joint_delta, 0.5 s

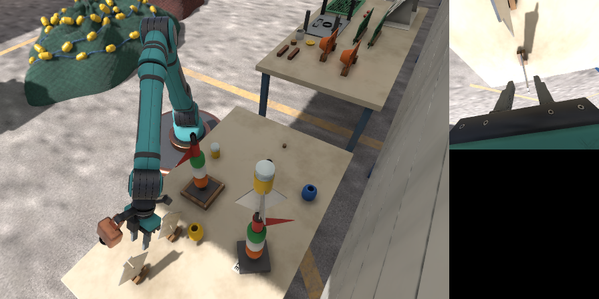R joints 78 16 97 -21 47 47, 176 -810 180, -17 -41 -90, 92 -39 0, 40. Camera 529 -1069 981, -15 64 -75, 98 19 -4

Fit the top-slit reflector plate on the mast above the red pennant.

R502510501489491519500
